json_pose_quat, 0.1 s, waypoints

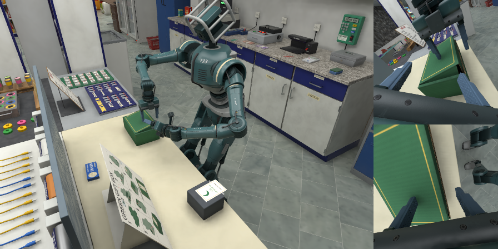R 441 -21 112, 2 -1 -100, -100 2 -2, 78. L 469 96 140, 21 -96 -19, -75 -3 -66, 94. Base. Camera 885 1241 906, -41 -74 -54, -87 49 -1
{"right": {"position": [0.441, -0.021, 0.112], "rotation": [0.003, -0.700, 0.714, -0.008], "gripper": 0.078}, "left": {"position": [0.469, 0.096, 0.140], "rotation": [0.194, 0.384, -0.669, 0.606], "gripper": 0.094}, "base": [0.000, 0.000, 0.000]}

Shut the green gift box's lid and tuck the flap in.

{"right": {"position": [0.439, -0.021, 0.104], "rotation": [0.006, -0.700, 0.714, -0.012]}, "left": {"position": [0.469, 0.096, 0.139], "rotation": [0.200, 0.384, -0.669, 0.604]}}
